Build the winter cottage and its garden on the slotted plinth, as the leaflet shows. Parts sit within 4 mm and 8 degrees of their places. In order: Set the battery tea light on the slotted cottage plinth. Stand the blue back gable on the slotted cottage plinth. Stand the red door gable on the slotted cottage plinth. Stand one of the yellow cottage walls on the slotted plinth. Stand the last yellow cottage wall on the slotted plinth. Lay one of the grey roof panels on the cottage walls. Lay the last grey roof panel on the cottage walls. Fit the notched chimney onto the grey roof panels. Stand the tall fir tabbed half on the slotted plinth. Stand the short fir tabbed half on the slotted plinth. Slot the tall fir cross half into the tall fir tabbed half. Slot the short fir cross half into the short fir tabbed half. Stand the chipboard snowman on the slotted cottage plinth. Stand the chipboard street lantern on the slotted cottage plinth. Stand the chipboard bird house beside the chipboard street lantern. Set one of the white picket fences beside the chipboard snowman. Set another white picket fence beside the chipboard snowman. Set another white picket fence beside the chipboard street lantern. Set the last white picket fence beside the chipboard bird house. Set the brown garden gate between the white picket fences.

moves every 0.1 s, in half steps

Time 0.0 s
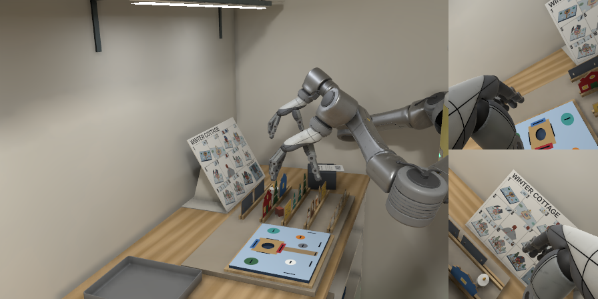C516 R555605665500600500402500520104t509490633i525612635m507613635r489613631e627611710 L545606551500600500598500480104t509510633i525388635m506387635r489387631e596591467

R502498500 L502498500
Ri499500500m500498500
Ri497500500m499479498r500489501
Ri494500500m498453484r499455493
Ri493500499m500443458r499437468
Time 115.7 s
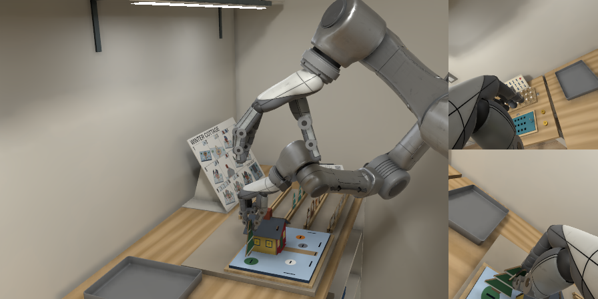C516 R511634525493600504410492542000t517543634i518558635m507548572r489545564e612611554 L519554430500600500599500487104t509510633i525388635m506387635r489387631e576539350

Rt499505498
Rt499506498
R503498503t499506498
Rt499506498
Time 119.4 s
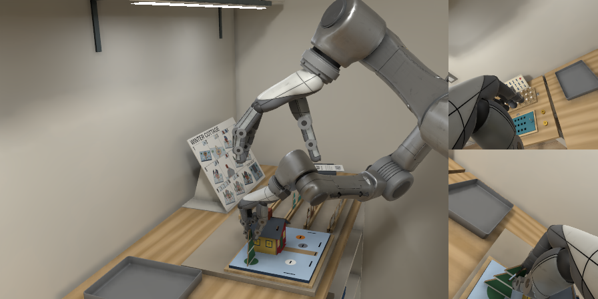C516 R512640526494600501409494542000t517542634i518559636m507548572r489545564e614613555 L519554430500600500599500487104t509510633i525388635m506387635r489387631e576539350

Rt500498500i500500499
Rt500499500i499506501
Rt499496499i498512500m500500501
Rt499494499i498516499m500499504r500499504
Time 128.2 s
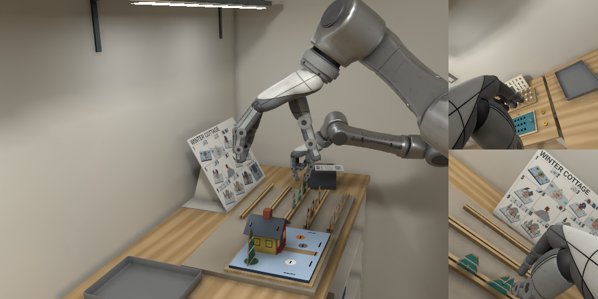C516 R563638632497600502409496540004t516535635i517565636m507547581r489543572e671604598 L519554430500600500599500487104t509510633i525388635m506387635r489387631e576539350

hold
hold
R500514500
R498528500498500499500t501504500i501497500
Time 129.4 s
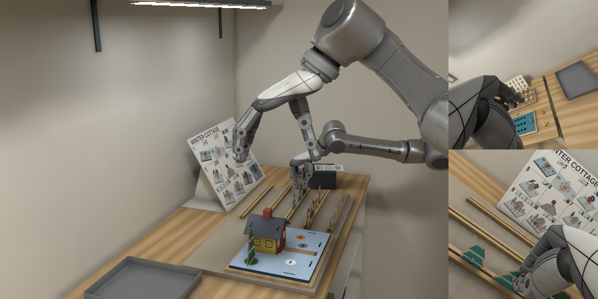C516 R562646632497600501409497540000t517543634i518558635m507547577r489544568e670606596 L519554430500600500599500487104t509510633i525388635m506387635r489387631e576539350

R502494500t501507498m500500497r500500497
R502478500t500507498m500500497r500500497
R501456498
R498430492t500506498i501493498m500500497r500501498
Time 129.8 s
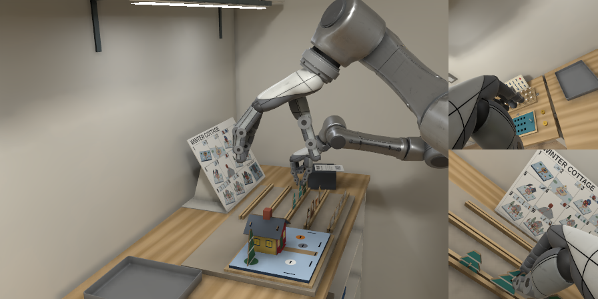C516 R562640632497600501409497541000t517543634i518558636m507547573r489544565e670604597 L519554430500600500599500487104t509510633i525388635m506387635r489387631e576539350

R494412483502502501500
R482412459
R473424436
R463446418500500502500
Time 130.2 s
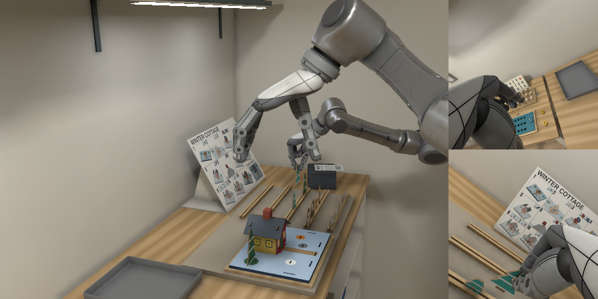C516 R557623622496600502409496541000t517543634i518558636m507547572r489545564e666602600 L519554430500600500599500487104t509510633i525388635m506387635r489387631e576539350

R456472408
R453496404
R455508402500500500500
R455518402
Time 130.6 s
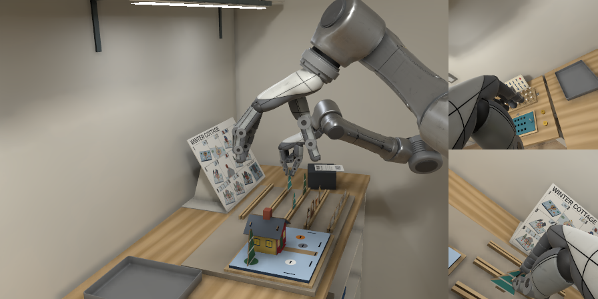C516 R547622602496600502409495542000t517543634i518558636m507547572r489545564e655607594 L519554430500600500599500487104t509510633i525388635m506387635r489387631e576539350

R455522404500500502500
R456528406
R458532405499500502500
R458540409
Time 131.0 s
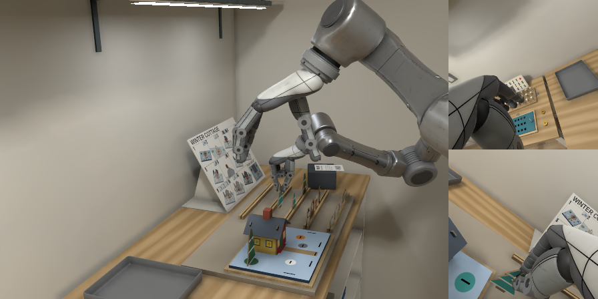C516 R537629582495600502409494542000t517543634i518558636m507547572r489545564e645613582 L519554430500600500599500487104t509510633i525388635m506387635r489387631e576539350

R460546417500502502500e465520447
R474550440e481514461
R486546468
R497530488
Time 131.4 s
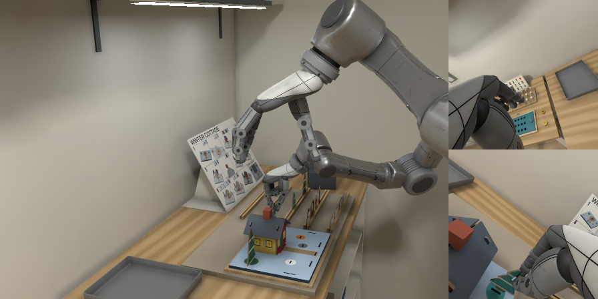C516 R532639571494600503410494543000t517543634i518558636m507547572r489545564e641617574 L519554430500600500599500487104t509510633i525388635m506387635r489387631e576539350

hold
hold
R502498501
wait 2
R503498503
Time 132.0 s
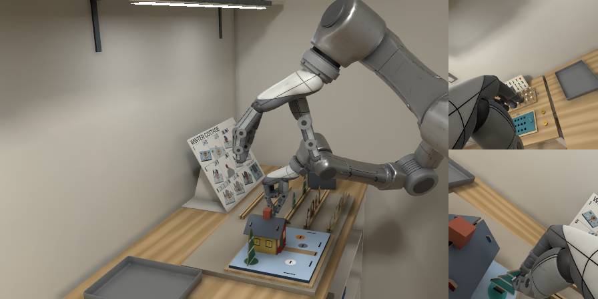C516 R532640571494600503410493543000t517543634i518558636m507547572r489545564e641617573 L519554430500600500599500487104t509510633i525388635m506387635r489387631e576539350

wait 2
Rt500506498r500501500
Rt500506498
Rt500506498
R502502501t500507498
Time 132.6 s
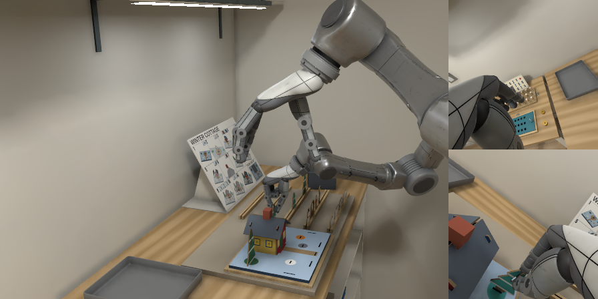C516 R532640571494600503410493543000t517542634i518557636m507547572r489545564e641617573 L519554430500600500599500487104t509510633i525388635m506387635r489387631e576539350

R500506500500498500500t500507498
R500506498t500507498
R500504500500498500500t500506498
R502504500t500506498
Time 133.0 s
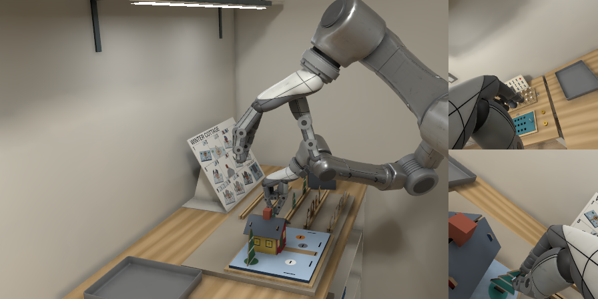C516 R531641571494600503409494542000t517542634i518558636m507547572r489545564e641617573 L519554430500600500599500487104t509510633i525388635m506387635r489387631e576539350

R502504500t500506498
R502504500t500507498
R502506501t500507498
Rt500506498
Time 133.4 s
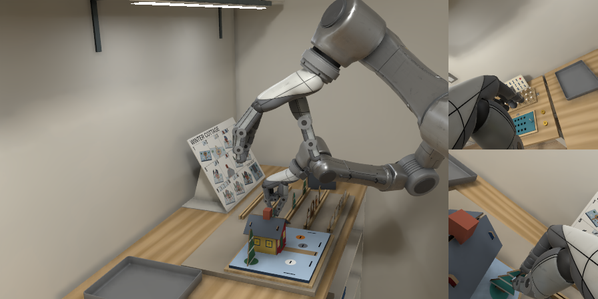C516 R531643571494600503409494541000t517543634i518558636m507547572r489545564e642617573 L519554430500600500599500487104t509510633i525388635m506387635r489387631e576539350

Rt500506498
Rt500506498
Rt500507498
Rt500507498
R502502500t500506498i501495498
R502506500502500500500t500505499m500500501
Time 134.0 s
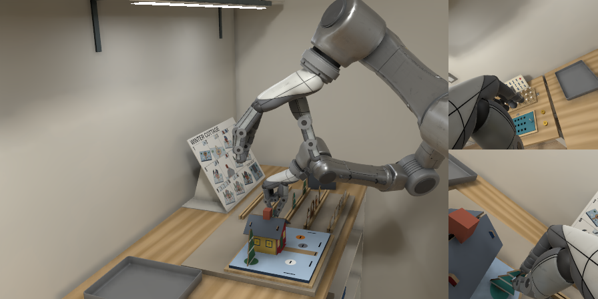C516 R531643571494600503409494542000t517543634i518558636m507547572r489545564e642617573 L519554430500600500599500487104t509510633i525388635m506387635r489387631e576539350

R502506500t500504499r500499501
R502502500500500502500t500504499i501496499m500500502
Rt500502499i500498499m500500501
Rt500500499i500499500m500500499r500501499
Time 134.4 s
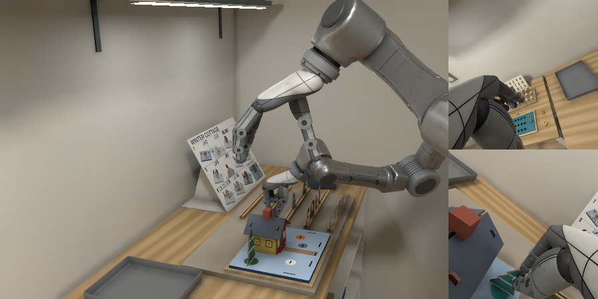C516 R531644571494600504409493542000t517542634i518558636m507547573r489544565e642617573 L519554430500600500599500487104t509510633i525388635m506387635r489387631e576539350

Rt500499500i500501500
hold
Rt500499500
Rt500499500i500502500
Rt499495500i499505500r500500501
Rt499495500i499506500m500499503r500499504
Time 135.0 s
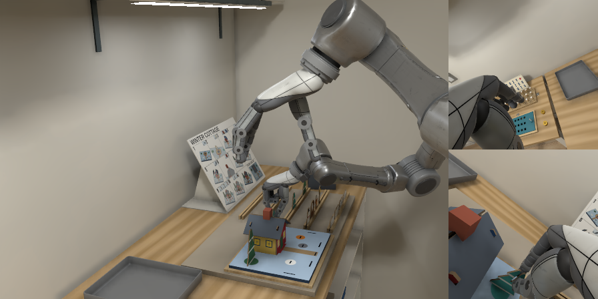C516 R531644571494600504409493541000t517539634i518561636m507547572r489546564e642617573 L519554430500600500599500487104t509510633i525388635m506387635r489387631e576539350

Rm500500506r500499505
Rr500499505
Rm500501504r500499504
hold
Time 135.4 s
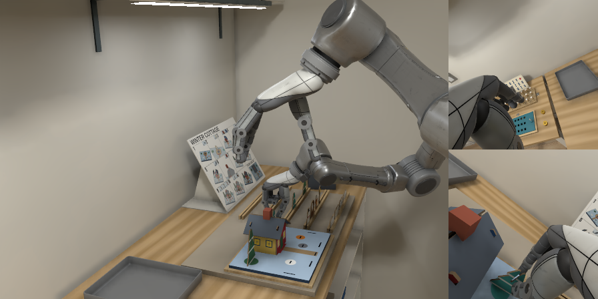C516 R531644571494600504409493541005t516536634i517565636m507547578r489544570e642617573 L519554430500600500599500487104t509510633i525388635m506387635r489387631e576539350

Rm500500502
hold
hold
R504478499
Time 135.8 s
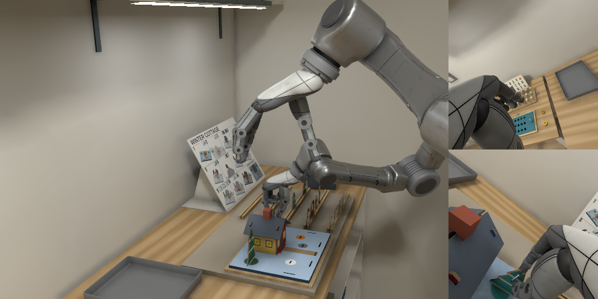C516 R532644571494600503409493542005t516536634i517565636m507547580r489544571e642617573 L519554430500600500599500487104t509510633i525388635m506387635r489387631e576539350

R506460501
R511454514498500500500
R518458533496500501500
R530466561494500501500
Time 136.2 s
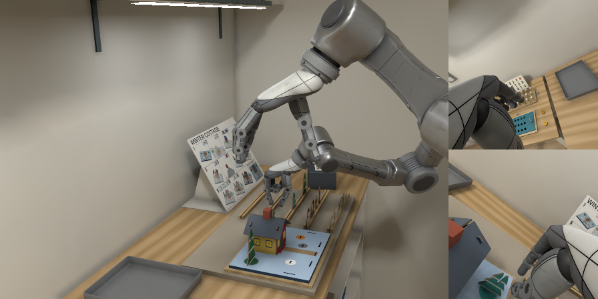C516 R534635575493600502409493542005t516536634i517565636m507547580r489544571e643616576 L519554430500600500599500487104t509510633i525388635m506387635r489387631e576539350

R542476585490500502500
R547482596488500503500
R547486598488498503500
R547488598490498502500
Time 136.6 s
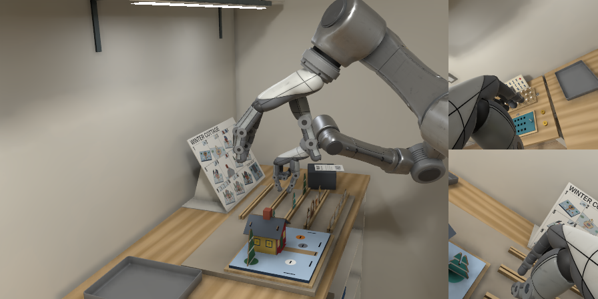C516 R543631595491599493409495541005t516536634i517565636m507547580r489544571e653612586 L519554430500600500599500487104t509510633i525388635m506387635r489387631e576539350

R547490598490500502500
R545490596490500502500
R545492596490500502500
R547494596490500502500
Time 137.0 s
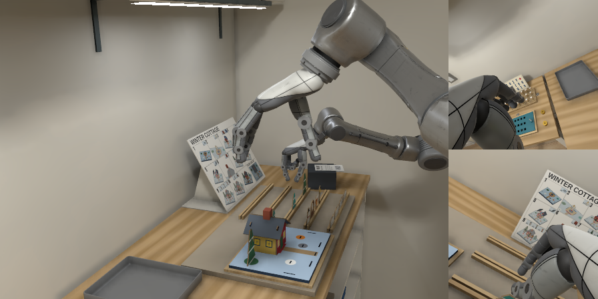C516 R553630615490598486409497541005t516536634i517565636m507547580r489544571e664606596 L519554430500600500599500487104t509510633i525388635m506387635r489387631e576539350

R547494596490500502500
R547494596490500502500
R547498596490500502500
R545502596491500504500
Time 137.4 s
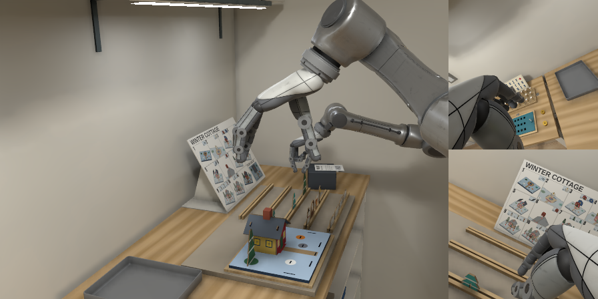C516 R562630636488597478409498541005t516536634i517565636m507547580r489544571e672598604 L519554430500600500599500487104t509510633i525388635m506387635r489387631e576539350

R544506594491498504500
R544516592490498502500
R542526585490500502500
R529538555492502502500
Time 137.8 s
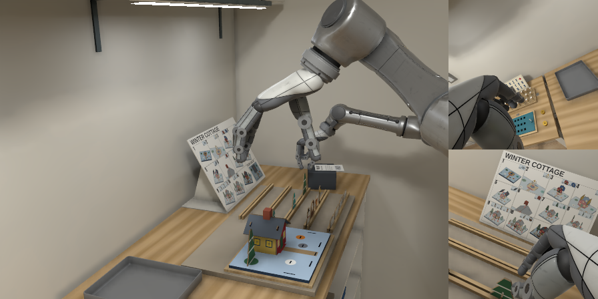C516 R571634654486594470409499540005t516536634i517565636m507547580r489544571e673591610 L519554431500600500599500487104t509510633i525388635m506387635r489387631e576539350

R514544524496500501500
R505530503
hold
hold
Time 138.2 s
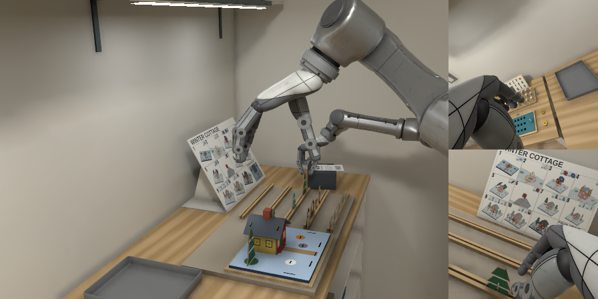C516 R572640656486594469408500540005t516536634i517565636m507547580r489544571e672592609 L519554431500600500599500487104t509510633i525388635m506387635r489387631e576539350

hold
R501498498
hold
R499498496
hold
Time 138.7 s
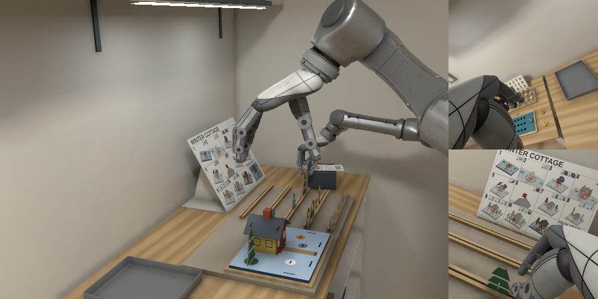C516 R571640656486594469408500540005t516536634i517565636m507547580r489544571e672592609 L519554431500600500599500487104t509510633i525388635m506387635r489387631e576539350

R501496496
hold
hold
hold
R501512494498500500500
